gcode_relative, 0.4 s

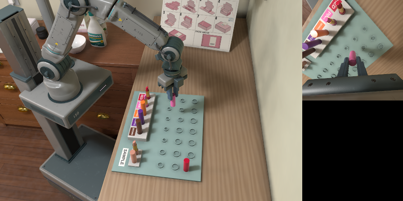R 567 126 136, 1 0 -100, 34 94 0, 20. Camera 927 -548 912, -39 57 -72, 86 51 -6

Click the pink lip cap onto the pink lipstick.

G91 G1 X-82.4 Y-12.9 Z35.0 A0.0 B0.0 C0.0 S0.3
